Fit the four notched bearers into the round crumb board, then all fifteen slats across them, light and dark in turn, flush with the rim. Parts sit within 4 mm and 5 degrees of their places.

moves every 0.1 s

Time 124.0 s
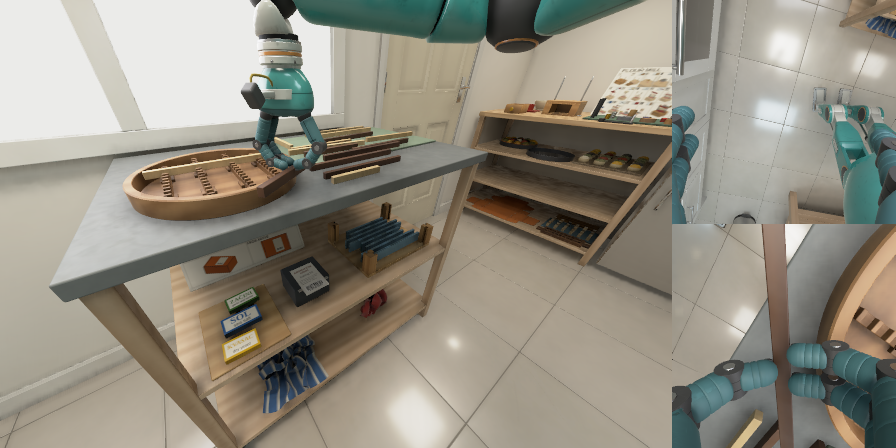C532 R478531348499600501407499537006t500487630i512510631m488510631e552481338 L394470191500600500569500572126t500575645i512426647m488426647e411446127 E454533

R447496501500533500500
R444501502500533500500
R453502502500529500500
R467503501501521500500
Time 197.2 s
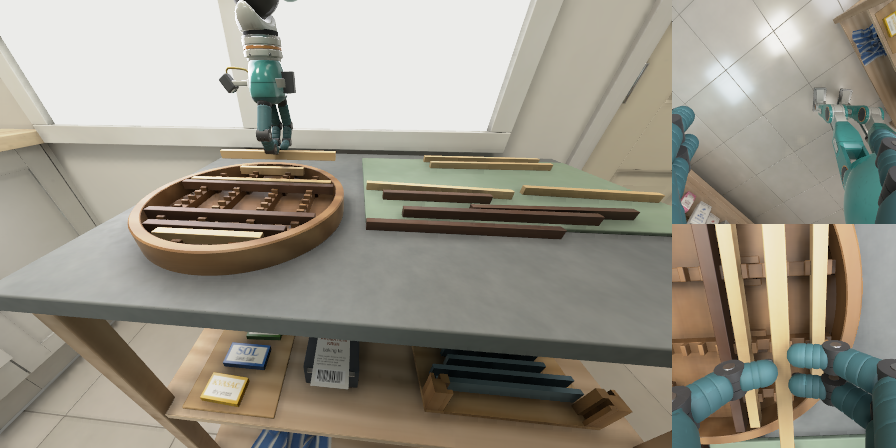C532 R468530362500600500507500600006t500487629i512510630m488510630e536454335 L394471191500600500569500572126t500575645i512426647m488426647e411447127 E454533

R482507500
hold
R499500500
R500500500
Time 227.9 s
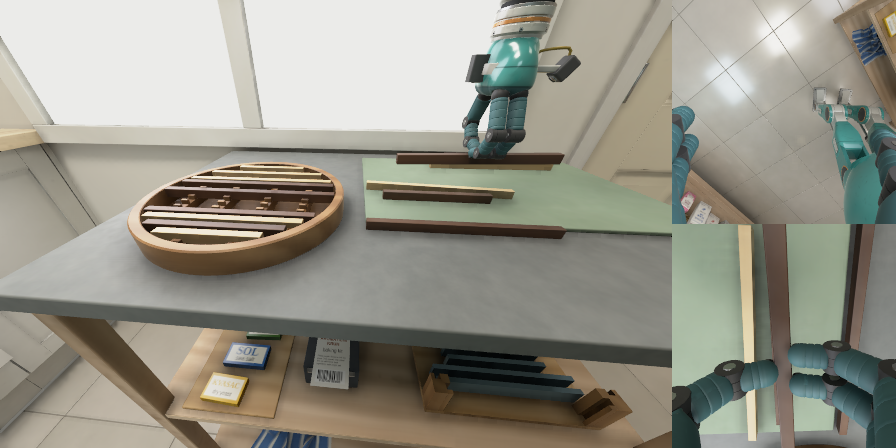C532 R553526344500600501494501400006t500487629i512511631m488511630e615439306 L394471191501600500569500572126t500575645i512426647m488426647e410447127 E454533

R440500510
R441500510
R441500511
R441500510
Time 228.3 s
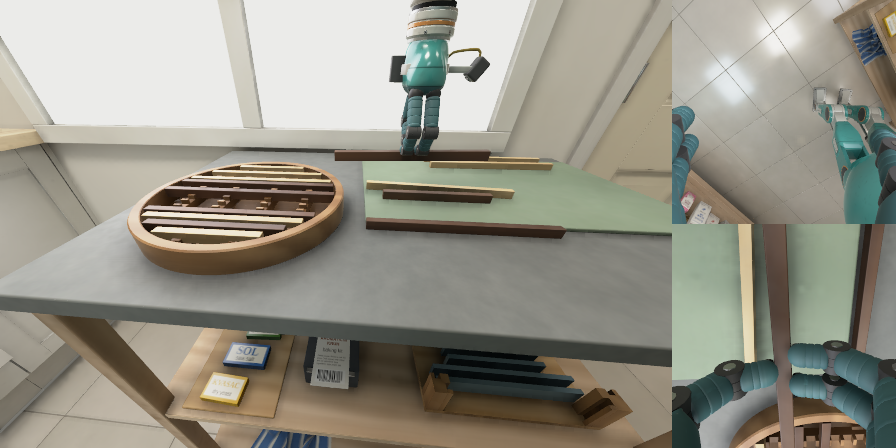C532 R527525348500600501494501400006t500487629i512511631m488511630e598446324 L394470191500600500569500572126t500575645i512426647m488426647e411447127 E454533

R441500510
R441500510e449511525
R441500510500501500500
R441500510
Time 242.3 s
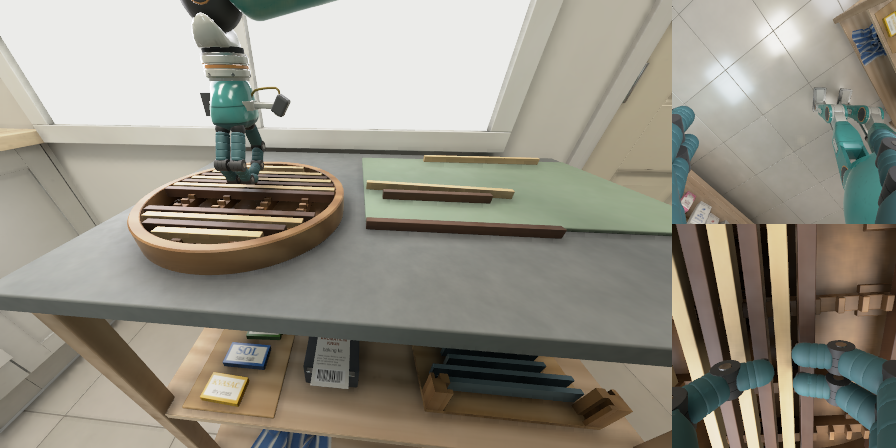C532 R462535344500600501493500400014t500484630i512515631m488515631e535464336 L394470191501600500569499572126t500575645i512426647m488426647e411447127 E454533

R524475500
R542474501t500499499
R555482501500501500500
R561493501e558485499
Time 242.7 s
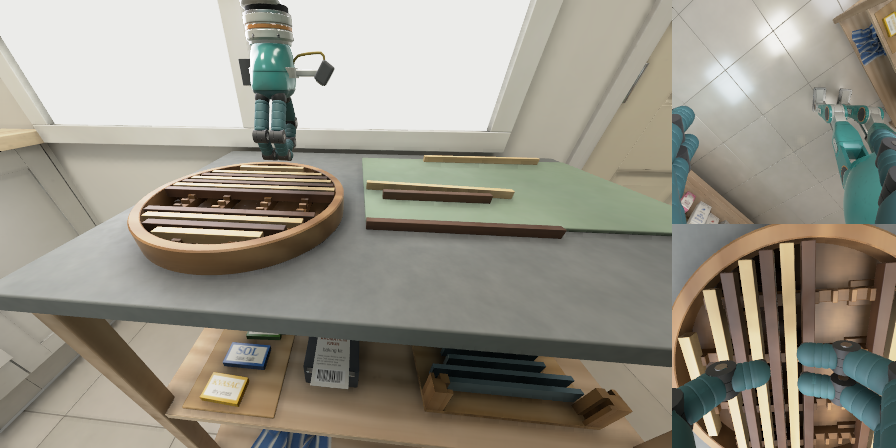C532 R481526345499600501492501400017t500482629i512517631m488517631e552457338 L394470191501600500569499572126t500575645i512426647m488426647e411447127 E454533

R562499501e559487495
R562500501e558488490
R563502500
R562499501
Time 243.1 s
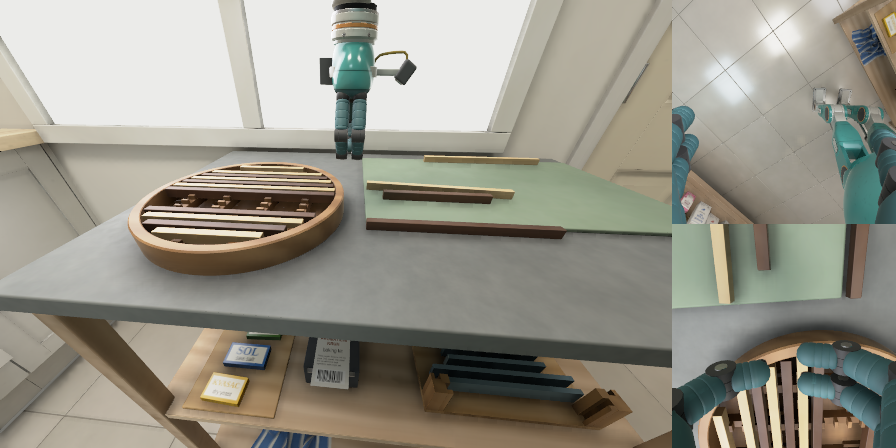C532 R508526345499600501492501400017t500482629i512517631m488517631e578452335 L394470191501600500569499572126t500575645i512426647m488426647e411447127 E454533

R562504501499501500500
R562506501
R560510501
R556513501
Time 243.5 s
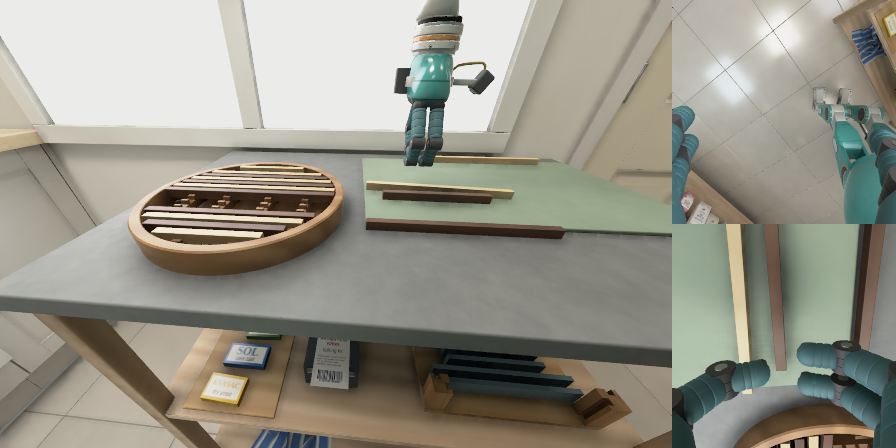C532 R535530346499600501491501400017t500482629i512517631m488517631e600446323 L394471191501600500569499572126t500575645i512426647m488426647e411447127 E454533

R543513501
R527511501
R512507500
R504502500
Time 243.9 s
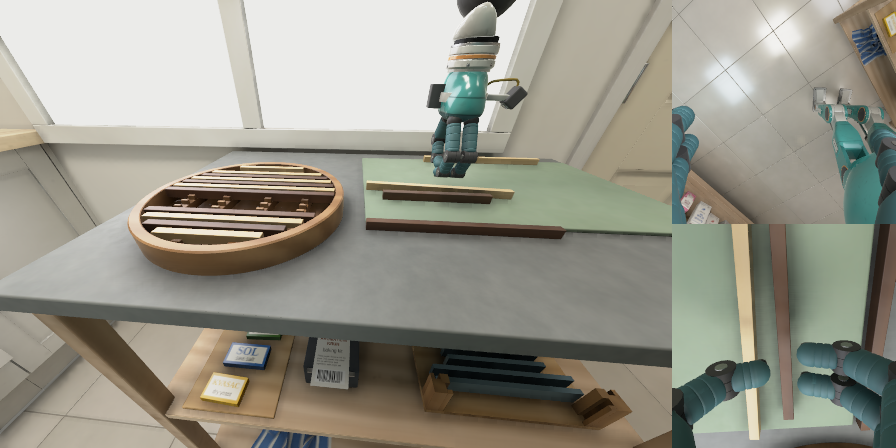C532 R545534346499600501491501400017t500482629i512517631m488517631e607444317 L394471191501600500569499572126t500575645i512426647m488426647e411447127 E454533

hold
hold
R499509500
R499517499
R500521499
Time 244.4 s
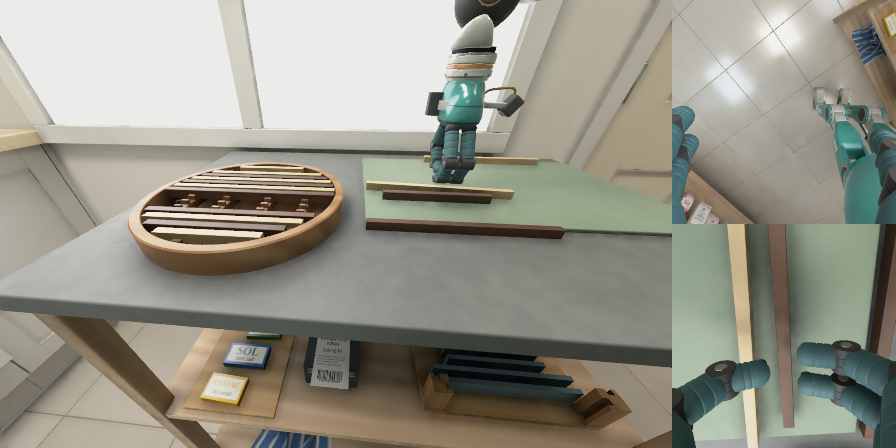C532 R545536347500600501491501400017t500482629i512517631m488517631e606445318 L394471191501600500569499572126t500575645i512426647m488426647e410447127 E454533

R500519500
R500514500
R500509500
R500505500
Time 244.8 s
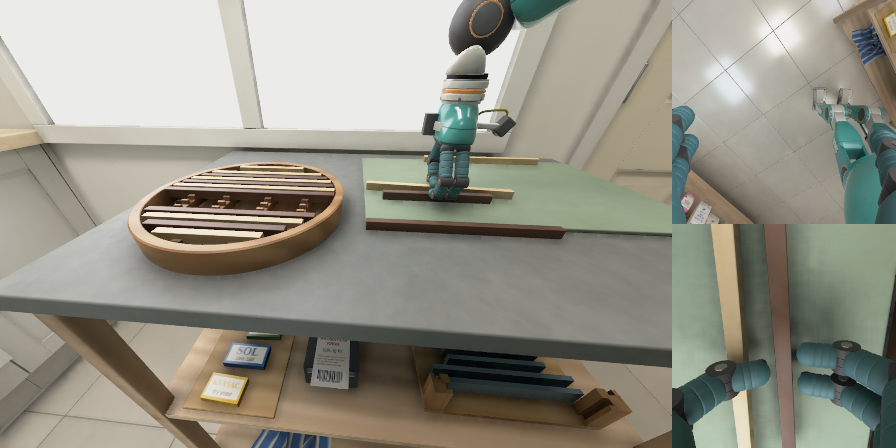C532 R545543346500600501491501400017t500482629i512517631m488517631e604447320 L394471191501600500569499572126t500575645i512426647m488426647e411447127 E454533

hold
hold
Rt500504501i500495500m500495500
Rt500505501i500494500m500494500
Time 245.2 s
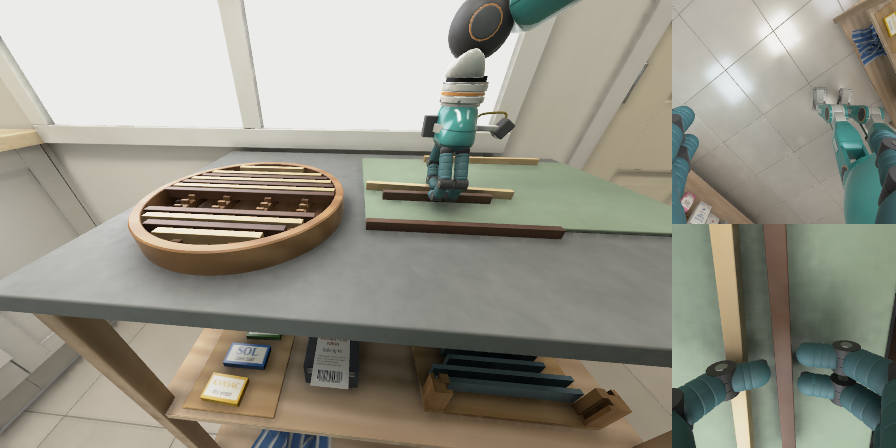C532 R545544346500600501491501400016t500483629i512516631m488516631e604447320 L394471191501600500569499572126t500575645i512426647m488426647e411447127 E454533

hold
Rt500504500i500494499m500494499
Rt500504500i500494500m500494500
Rt500499500i500499500m500497500
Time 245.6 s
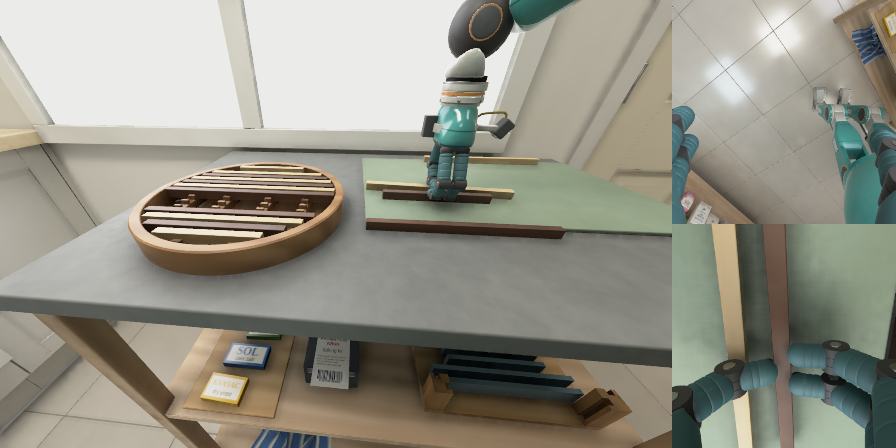C532 R545544346500600501491501400006t500487630i512510632m488510631e604447320 L394471191501600500569499572126t500575645i512426647m488426647e411447127 E454533

Rt500501498i500498498m500498498
Rt500504496i500497497m500497497
Rt500506496m500497497
R500498500
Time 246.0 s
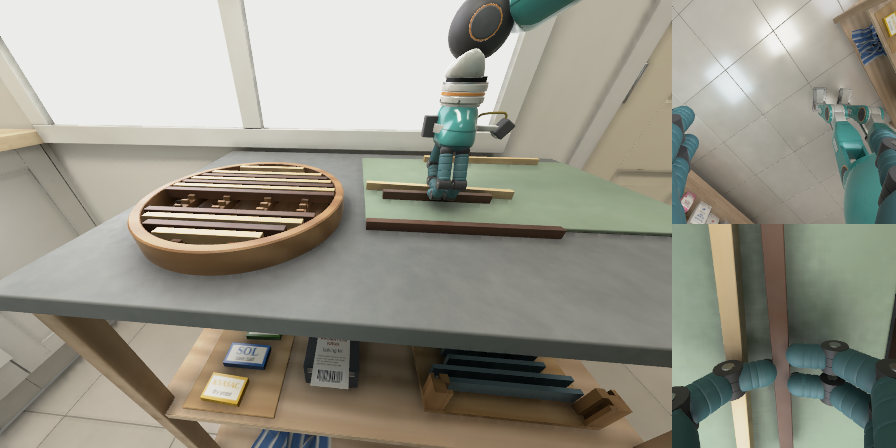C532 R545544346500600501491501400006t500486629i512510631m488510631e604447320 L394471191501600500569499572126t500575645i512426647m488426647e411447127 E454533

R500495500t500505497
R500489500i500496498
R498483500
R490470502
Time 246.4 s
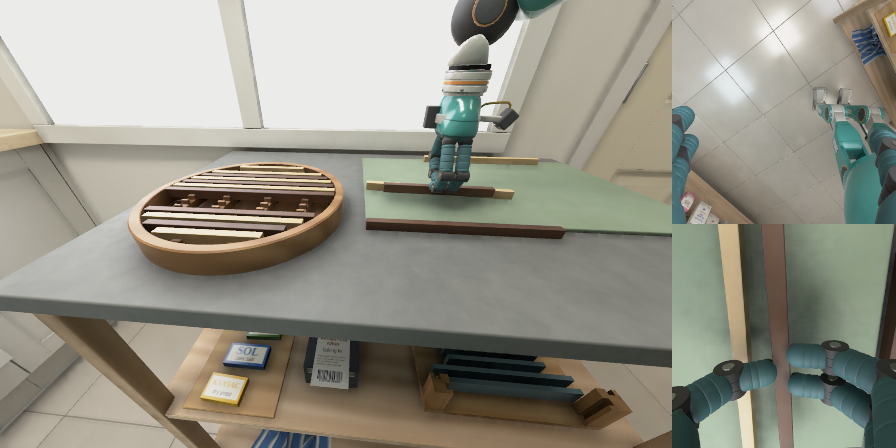C532 R545540346499600501491501400006t500487629i512510631m488510631e605445319 L394471191501600500569499572126t500575645i512426647m488426647e411447127 E454533

R480461505
R465468510
R451482513
R445494515e457513531
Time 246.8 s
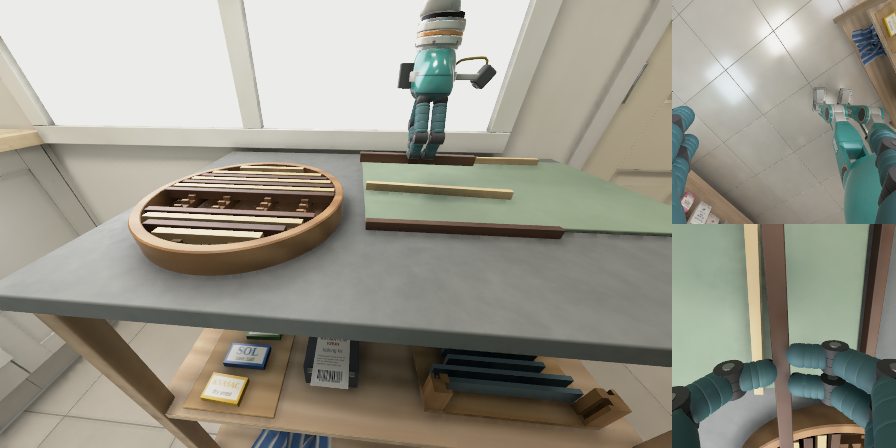C532 R531527350499600501491501400006t500487629i512510631m488510631e598447325 L394471191501600500569499572126t500575645i512426647m488426647e410447127 E454533

R443498515
R444499515501499500500
R444501514
R444500515
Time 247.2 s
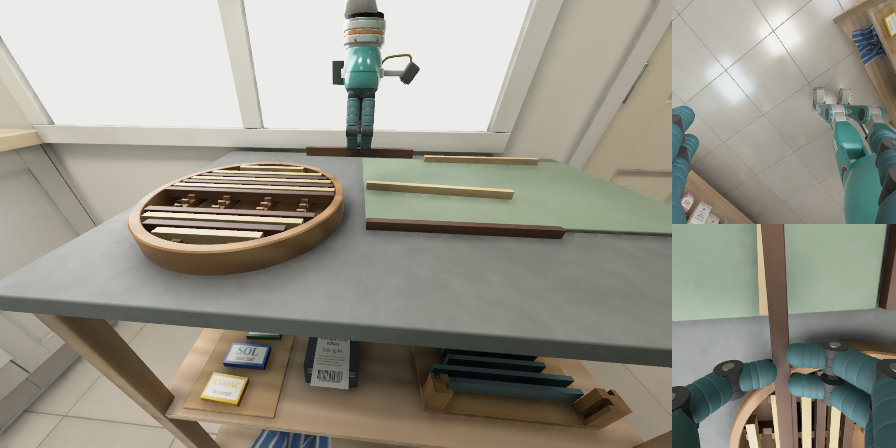C532 R506526356500600501492501400006t500487629i512510631m488510631e577453335 L394471191500600500569500572126t500575645i512426647m488426647e410447127 E454533

R444501515
R444503515
R445504514
R446507514
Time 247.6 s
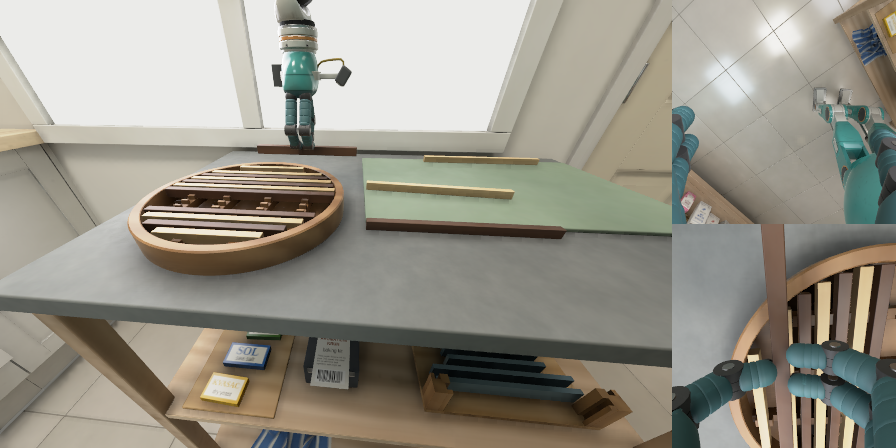C532 R482527362500600500492500400006t500487629i512510631m488510631e552459339 L394471191500600500569500572126t500575645i512426647m488426647e411447127 E454533

R449510514
R461510511
R475508507
R489504504
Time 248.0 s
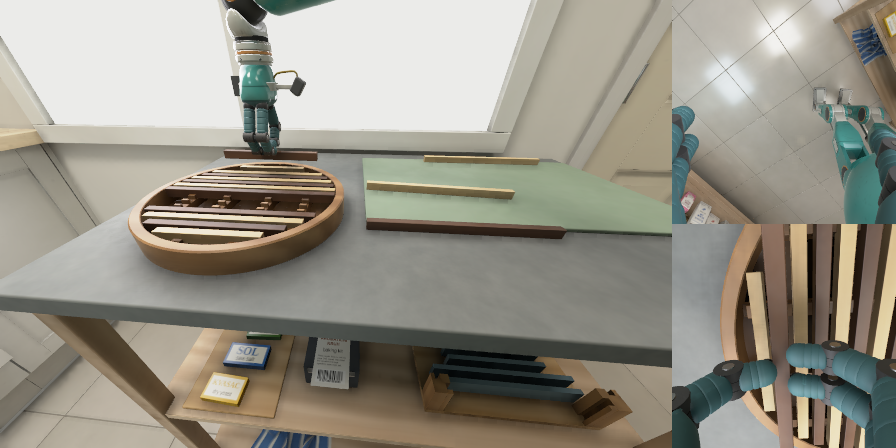C532 R465531366500600500492500400006t500487629i512510631m488510631e533464335 L394471191501600500569499572126t500575645i512426647m488426647e411447127 E454533

R497501502
hold
hold
R500506499496500500500
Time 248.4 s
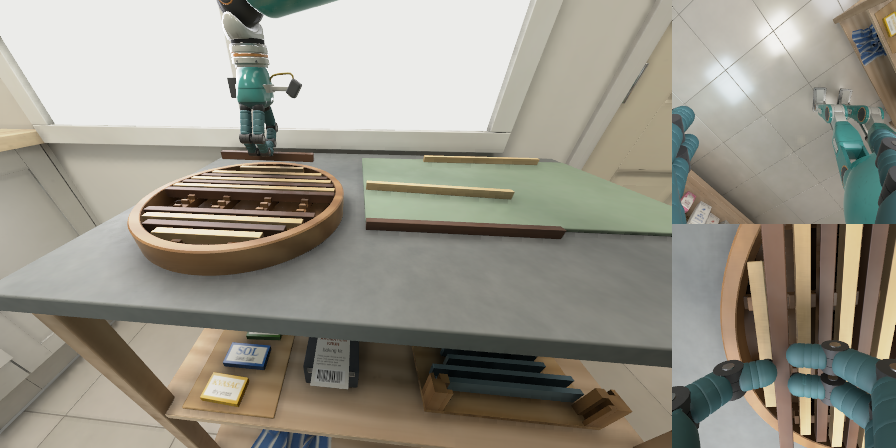C532 R463532366500600501492501400006t500487629i512510631m488510631e531465335 L394471191501600500569499572126t500575645i512426647m488426647e411447127 E454533

R500512498492500499500
R500515498492500499500
R500512500494500500500
R500509500
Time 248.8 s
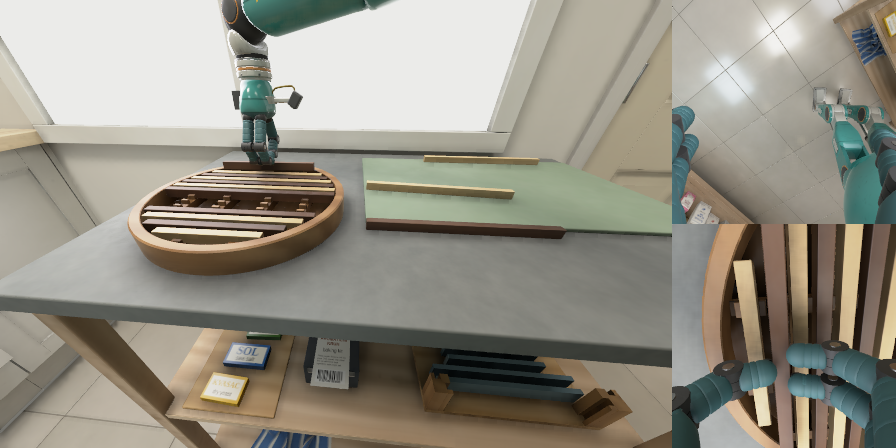C532 R464537366501600490492490401006t500487629i512510631m488510631e527469334 L394471191501600500569499572126t500575645i512426647m488426647e411447127 E454533

R500506500
R500504502
R500502503501501500500
R500501501506501499500
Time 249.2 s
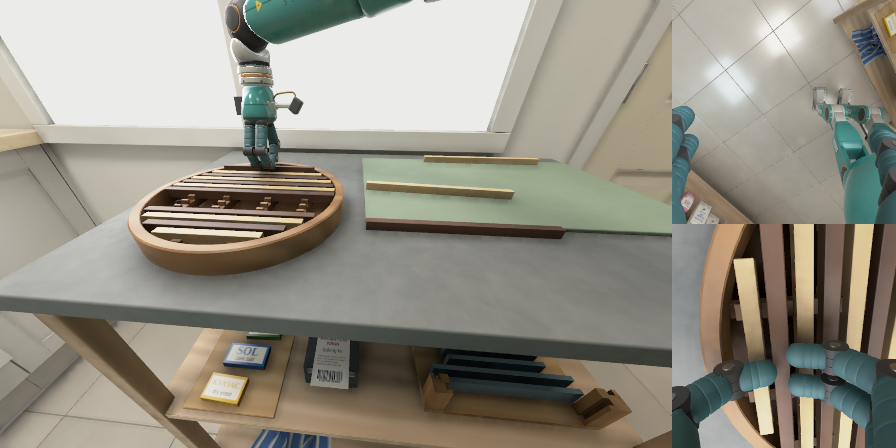C532 R463539366500599490492490401006t500487629i512510631m488510631e526470333 L394471191501600500569499572126t500575645i512426647m488426647e411447127 E454533

R500501499512500499500
R500502499509500500500
R500502499503500500500
hold
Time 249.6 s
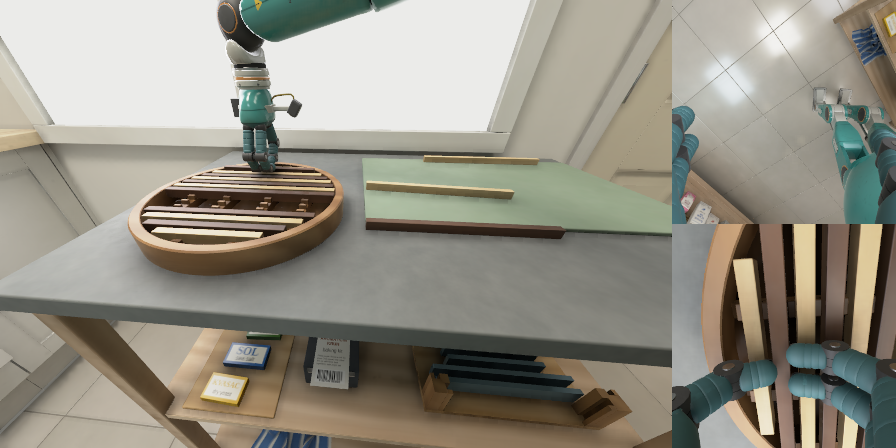C532 R463539366501600501491501400006t500487629i512510631m488510631e530468335 L394471191501600500569499572126t500575645i512426647m488426647e410447127 E454533

hold
hold
R500499500t500504498i500497499
R500498500t500501499i500499499m500499499
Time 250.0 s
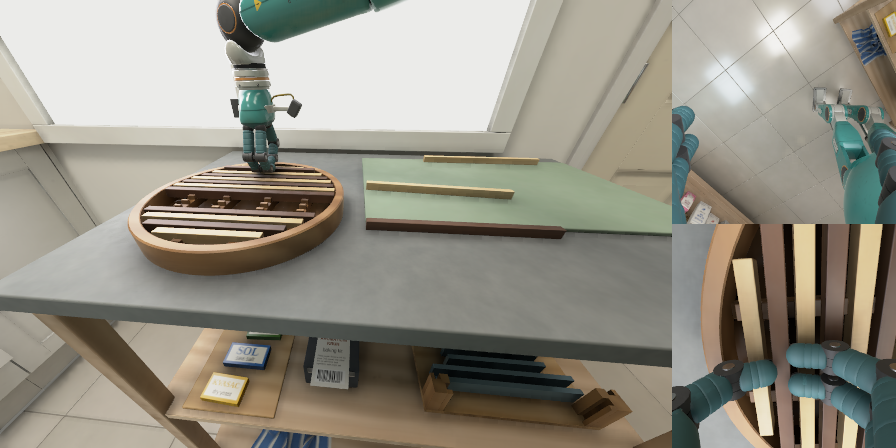C532 R463539366501600501492501400006t500487629i512510631m488510631e530468335 L394471191501600500569499572126t500575645i512426647m488426647e411447127 E454533

R500497500t500499500i500501500m500501500
R500495500t500498500i500502500m500502500
R502487500t500496500i500504500m500504500e502489501
R507479502t500496500i500506500m500506500
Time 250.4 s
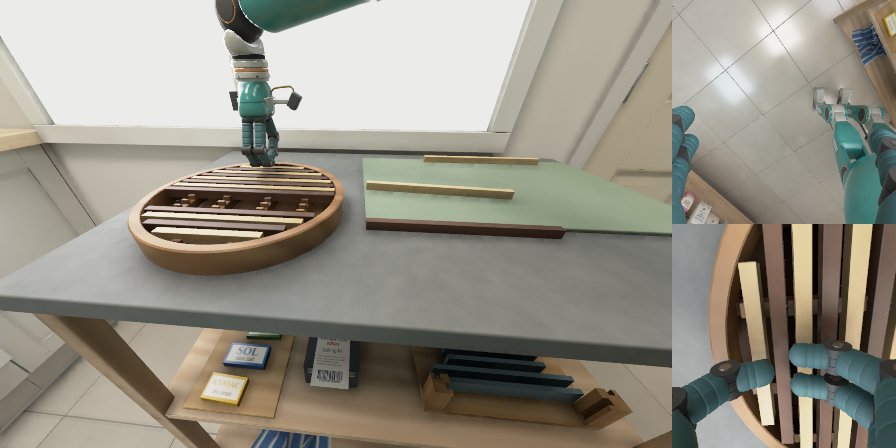C532 R464535366501600501492501400011t500484629i512512631m488513630e531466335 L394471191501600500569499572126t500575645i512426647m488426647e411447127 E454533

R522473506
R539473510t500499500
R552481515
R559492516
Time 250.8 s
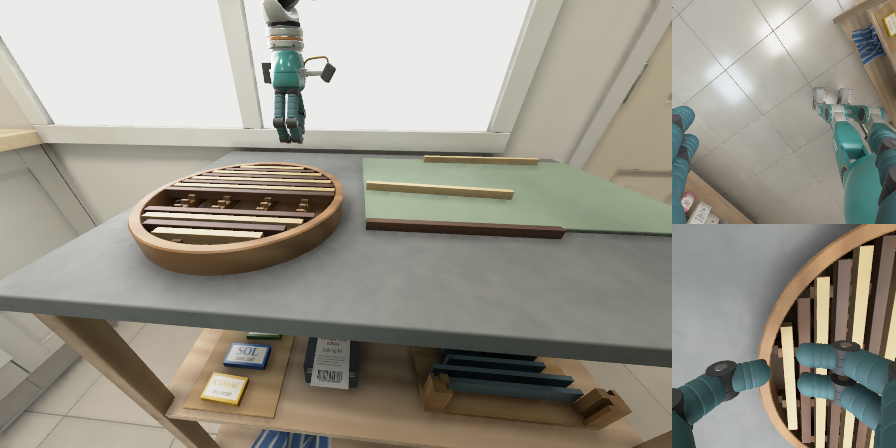C532 R482526371501600502492502400017t500482629i512516631m488516631e545459338 L394471191501600500569499572126t500575645i512426647m488426647e411447127 E454533

R560499516
R560499516
R561500516
R560500516
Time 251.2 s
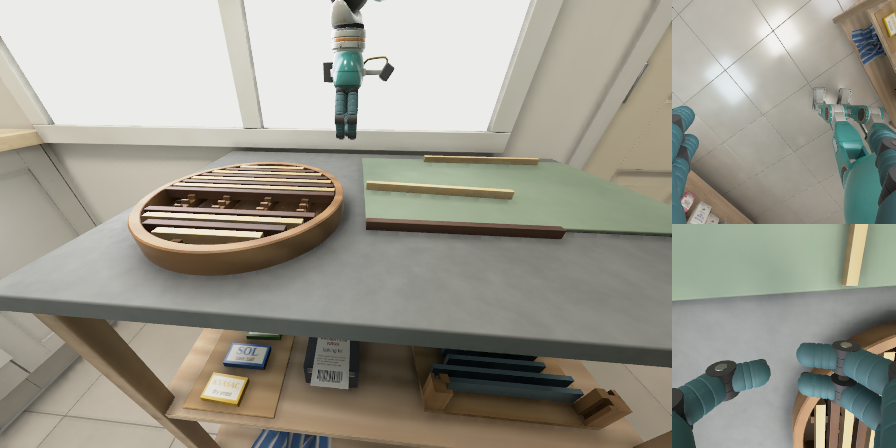C532 R508526379501600502492502400017t500482629i512516631m488517631e567456338 L394471191501600500569499572126t500575645i512426647m488426647e411447127 E454533

R560501517
R560500517
R560500516500500501500
R561500516
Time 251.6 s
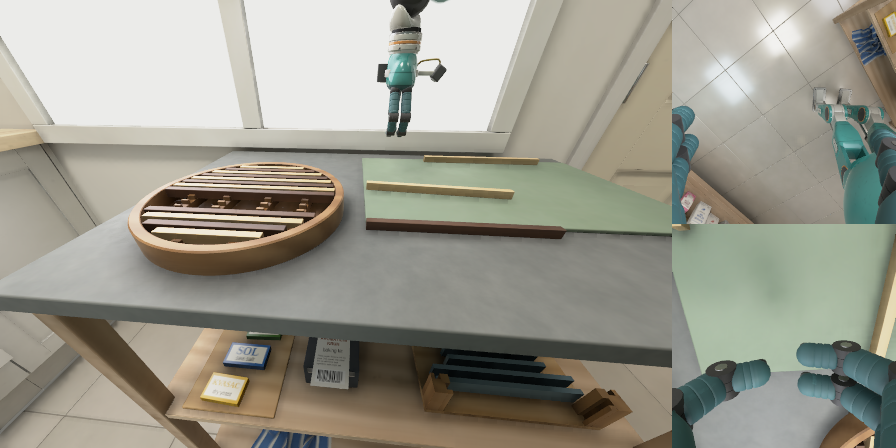C532 R535526386500600501492501400017t500482629i512516631m488517631e584454333 L394471191501600500569499572126t500575645i512426647m488426647e411447127 E454533

R560500516
R560500517
R560500517
R560501517500499500500
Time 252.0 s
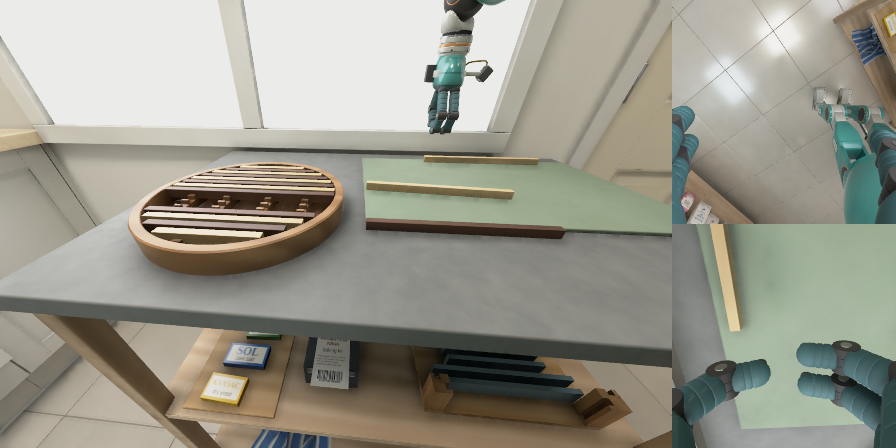C532 R561526394500600501492501400017t500482629i512516631m488517631e594452328 L394471191501600500569499572126t500575645i512426647m488426647e411447127 E454533

R560503516
R559506516
R558511516
R554516514
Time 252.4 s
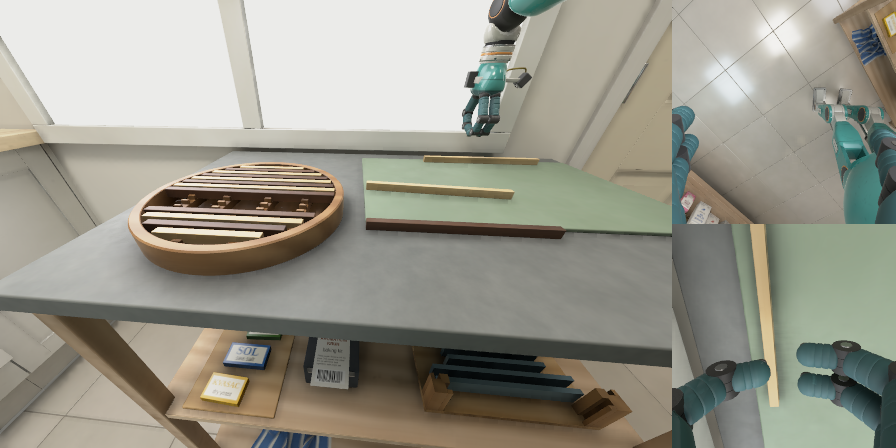C532 R586529401500600501493501400017t500482629i512516631m488517631e596455328 L394471191501600500569499572126t500575645i512426647m488426647e411447127 E454533

R541516511
R526512507
R512507503
hold
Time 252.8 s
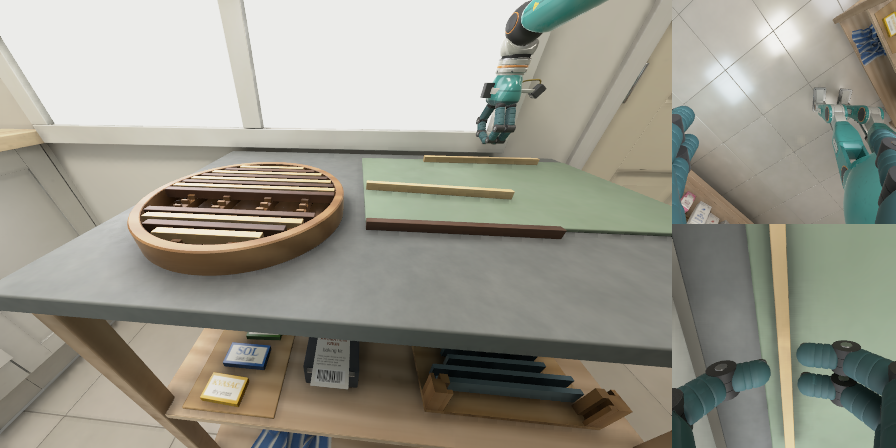C532 R596534404500600501493501400017t500482629i512516631m488517631e594461330 L394471191501600500569499572126t500575645i512426647m488426647e411447127 E454533

hold
hold
R499508501e496502503
R499517501499500500500e492507503
R499521500
